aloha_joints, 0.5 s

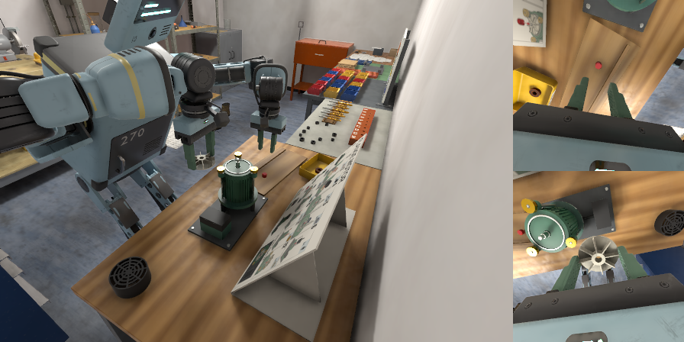R joints 146 30 -96 104 -66 92 -107, 456 -109 234, -1 0 -100, 1 -100 0, 65. L joints 126 40 -89 103 -84 94 -23, 506 179 137, 0 0 -100, -100 -6 0, 35. Torso joints 378. Base. Camera 821 -518 579, -37 73 -58, 88 47 4
[2.200, 0.692, -1.561, 1.798, -1.458, 1.632, -0.405, 0.32, 2.541, 0.528, -1.678, 1.815, -1.144, 1.604, -1.876, 0.59, 0.378, 0.000, 0.000, 0.000]

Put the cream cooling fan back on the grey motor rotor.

[2.054, 0.695, -1.632, 1.809, -1.605, 1.496, -0.663, 0.32, 2.478, 0.215, -1.688, 1.484, -1.169, 1.570, -1.901, 0.50, 0.378, 0.000, 0.000, 0.000]
